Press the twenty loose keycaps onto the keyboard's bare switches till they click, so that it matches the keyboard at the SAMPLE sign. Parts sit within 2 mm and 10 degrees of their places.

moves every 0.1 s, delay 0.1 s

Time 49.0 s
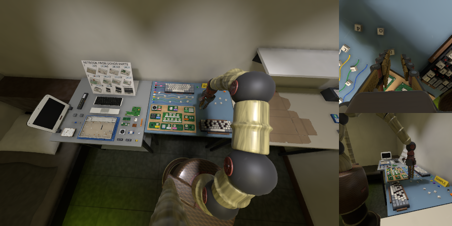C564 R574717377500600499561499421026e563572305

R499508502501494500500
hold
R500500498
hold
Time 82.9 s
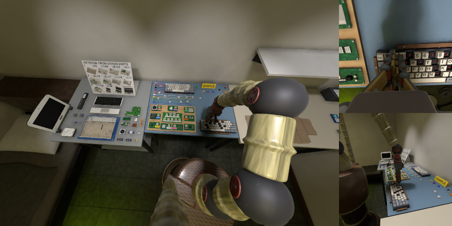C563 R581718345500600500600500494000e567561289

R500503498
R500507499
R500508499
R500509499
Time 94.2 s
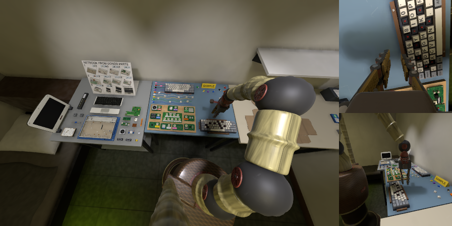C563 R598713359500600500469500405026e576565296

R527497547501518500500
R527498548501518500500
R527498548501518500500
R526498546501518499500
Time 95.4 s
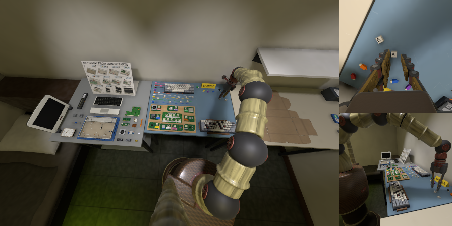C564 R623719404500600499414499449026e589598318

R500503499
R500500498501501500500
hold
hold
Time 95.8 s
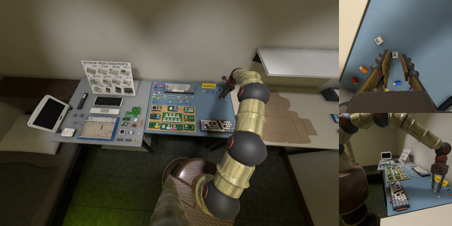C564 R623721404500600500412500452026e589598318

R500502499
R500505499
R500507499
R500506499500500500485
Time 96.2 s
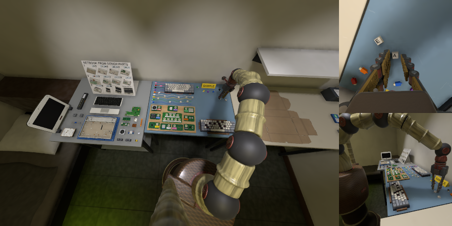C564 R623723404500600500412500452026e589600319

R500504498
R500502498
hold
hold
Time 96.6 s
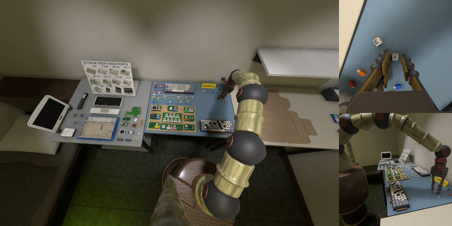C564 R623725404500600500412500452024e589602319

hold
hold
hold
R500498499500500500495
hold
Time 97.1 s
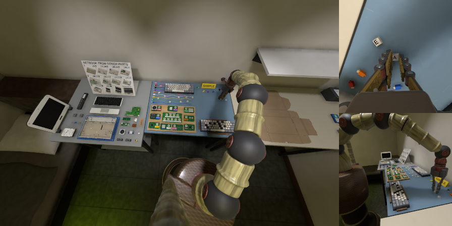C564 R623725404500600500412500452015e589602320

hold
hold
R500492498
R500485498500499500500
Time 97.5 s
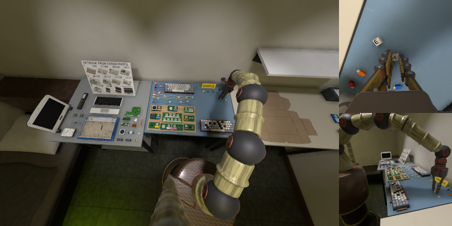C564 R622725404500600500412500452015e589601319

R500481498500494500500
R499481497500489500500
R497479493500481500500
R494477488500474500500
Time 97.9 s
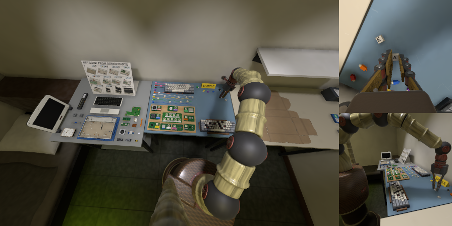C564 R622718404500600500419500442015e588595317

R489480481500469500500
R484486473500466500500
R479493464500464500500
R475495459500462500500
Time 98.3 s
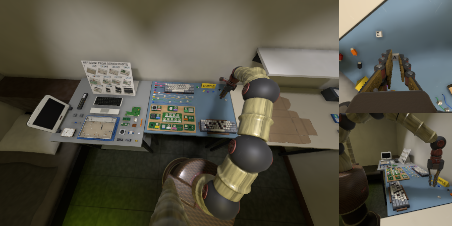C564 R617711395500600501454501411015e584582310

R472497455499461500500
R472498453499460500500
R471499452499459500500
R471499453499458501500
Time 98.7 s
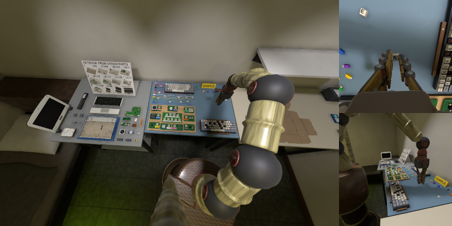C563 R605711376501600501512501401015e578569300

R471498453499459501500
R471498453499460500500
R471499453499460500500
R472499454499461500500
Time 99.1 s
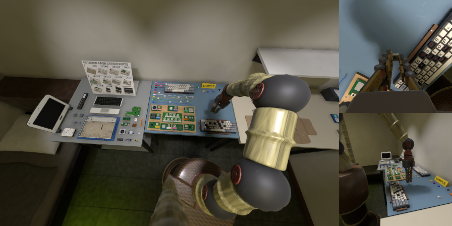C563 R592711356501600501567500426015e571560290

R475501457499464500500
R477503462499466500500
R482507471499470501500
R488509480500475501500
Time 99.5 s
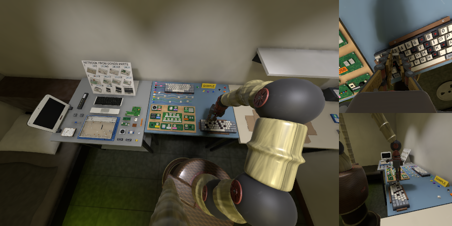C563 R582712340501600501595499470015e566556283

R494509488500482501500
R497507493500488500500
R499503496500494500500
R500500498500498500500
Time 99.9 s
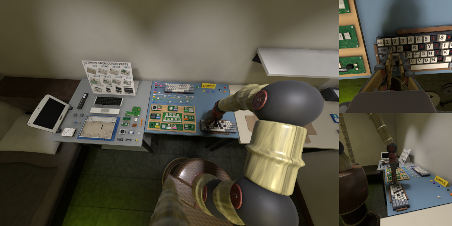C563 R579716335500600500600500494015e566557283

hold
hold
R500500499
R500502499
R500503499
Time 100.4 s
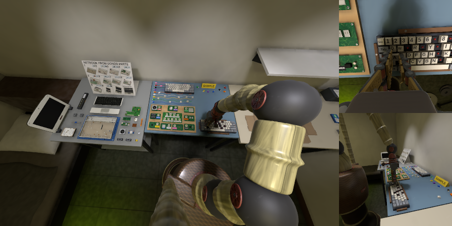C563 R579717335500600500600500494015e566557284

R500503499
R500502499
R501501499500500500510
R501500498500500500505
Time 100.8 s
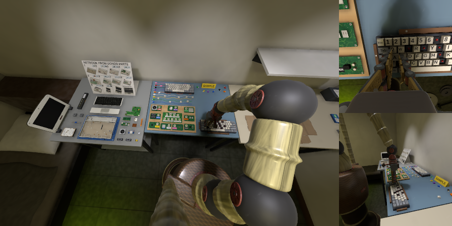C563 R579719335500600500600500494015e566558285

hold
R500498499
R500498499
hold
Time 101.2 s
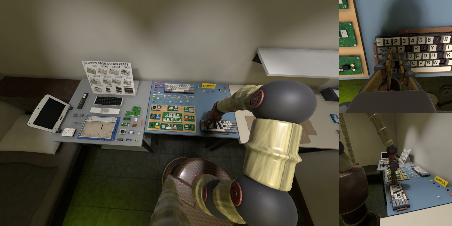C563 R579719335500600500600500494015e566558285

hold
hold
R501498499500500500489
R500497499
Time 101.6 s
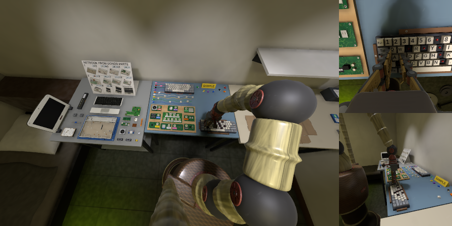C563 R579719335500600500600500494019e567558285

R500495499
hold
hold
R501499499500500500493
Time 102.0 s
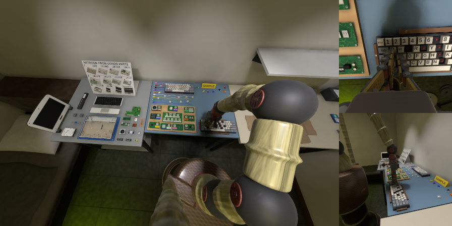C563 R579718335500600500600500494007e566558285

hold
R500498499
hold
R500499498
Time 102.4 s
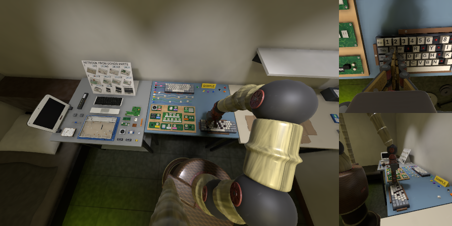C563 R579718335500600500600500494000e566558285

R501503498
R501507499
R500509499
R500509499
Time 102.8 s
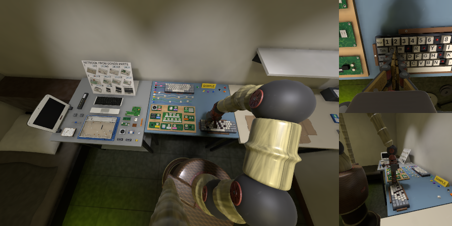C563 R579720335500600500600500494000e567559286

hold
R500509499
hold
hold
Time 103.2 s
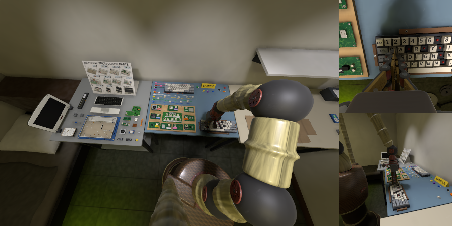C563 R579720337500600499600500494000e567559288

R500501499
R500494499501499500520
R499489501501498500500
R497486503500496500500
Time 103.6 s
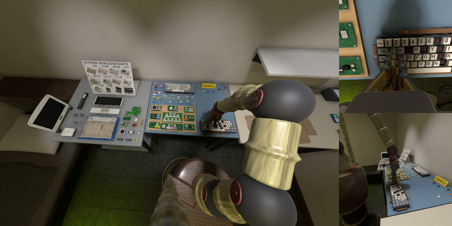C563 R578717336500600500600500496000e566558284

R493485510500494500500
R489486518500492500500
R484490529500490500500
R480494537500488500500
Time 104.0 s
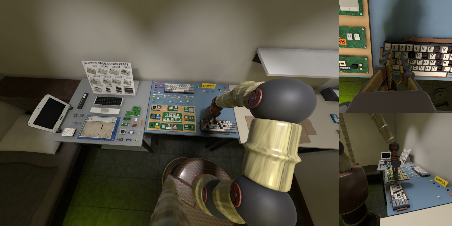C563 R574713344500600500600500507021e563557287

R476497543500487500500
R474497547501487500500
R473498548501487501500
R473498549501486501500
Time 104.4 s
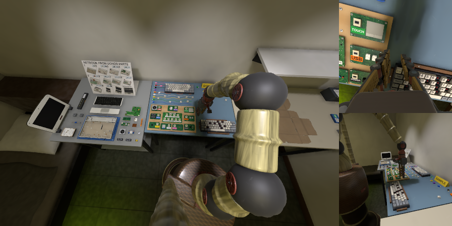C563 R563713364500600499596500527026e558563296

R473498548501486501500
R474498546501487500500
R477499541501487500500
R480501536501487501500
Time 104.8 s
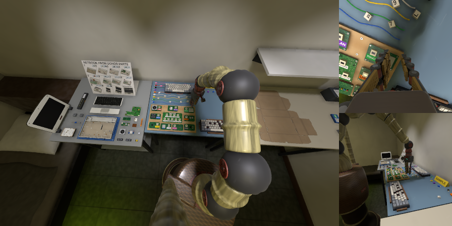C564 R552713384501600499589500546026e552571307

R483504530501487501500
R487507523501488501500
R491511516501490500500
R495512510501492500500
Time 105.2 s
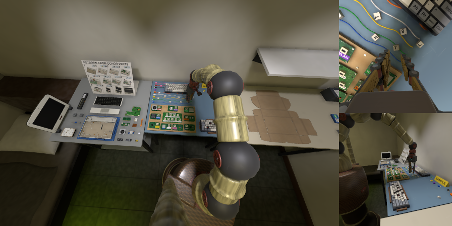C564 R546716395500600499580500561026e549580314

R497511504501494500500
R499508500501496501500
hold
R501500499501500500500
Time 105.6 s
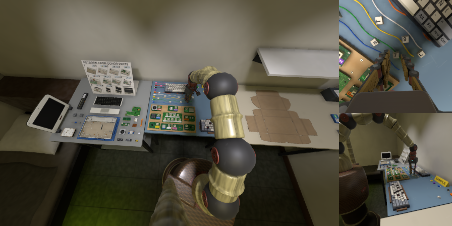C564 R545721396500600499576501566026e549583316

R501498499
hold
hold
R501502498
R501505498
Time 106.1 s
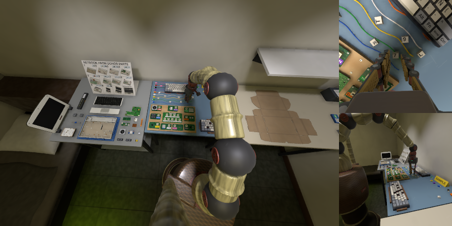C564 R545721396500600500576500565026e549583316

R501507499
R501506499500500500485
R500504499
R500501499
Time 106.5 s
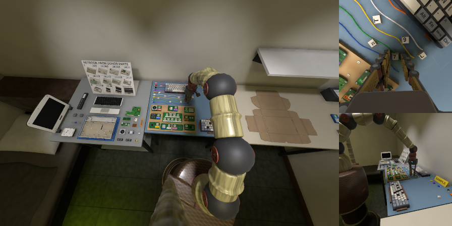C564 R545725396500600500576500565026e549585317

R500499499
hold
hold
hold
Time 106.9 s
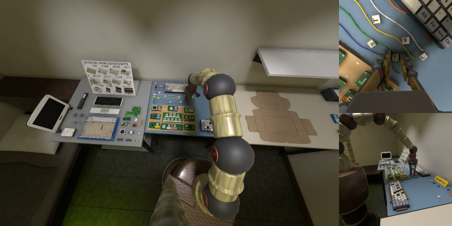C564 R545725396500600500576500565015e549585317

hold
hold
R501492498500500500495
R501486498
R501482499500502500500
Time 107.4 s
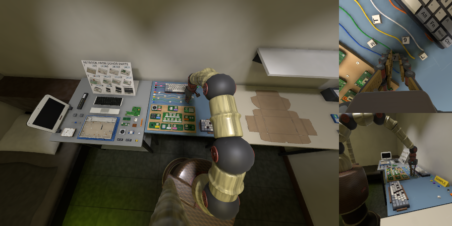C564 R545723396500600500576500565015e549584316

R501482497500503500500
R504480495500505500500
R508478492500508500500
R514481486500510500500
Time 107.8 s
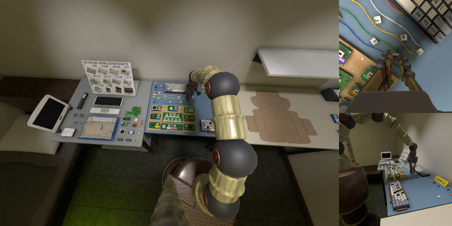C564 R547716395500600500579500561014e550578313

R520486481500510500500
R527491474500511500500
R533494469499511500500
R538497464499512500500
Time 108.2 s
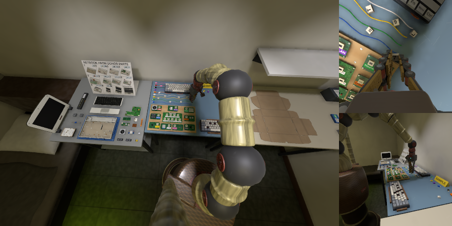C564 R556711387500600500588500547014e555571306

R542498462500512500500
R543499460500512500500
R543498459499512500500
R543498460499512499500
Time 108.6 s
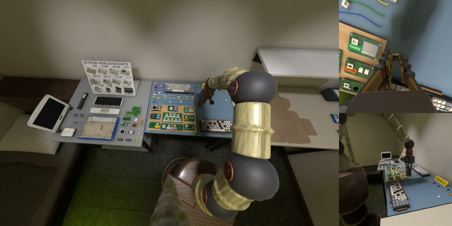C563 R573711371499600501595501531014e564564298

R542499461499512499500
R541499461499512499500
R539499464500512499500
R534500468500511499500
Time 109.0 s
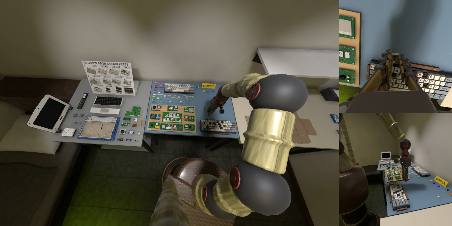C563 R591711355499600500599500513014e573560289

R529503472499510500500
R522507480499508500500
R515509487499507499500
R509509492500505499500
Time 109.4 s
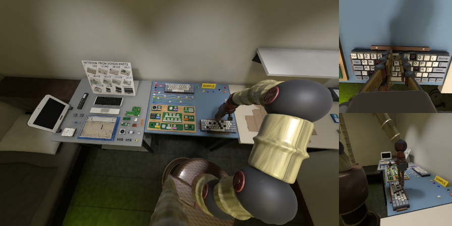C563 R602714345499600500600501499014e578561287

R504506495500504499500
R501503497500502500500
hold
hold
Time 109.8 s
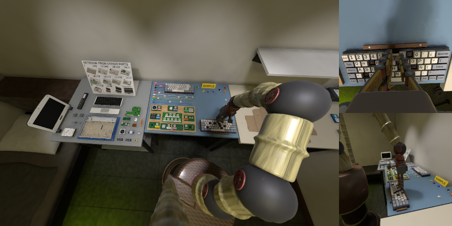C563 R604717343500600500600500494014e579562287

hold
R501500499
R501501499
R500503498
R500504498
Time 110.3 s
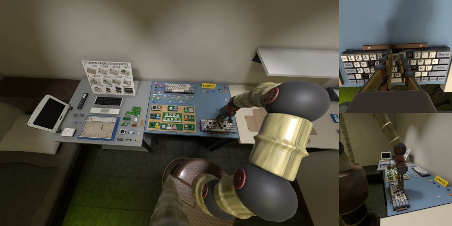C563 R604718343500600500600500494014e579562288

R500503499
R501501499500500500510
R500499499500500500505
hold
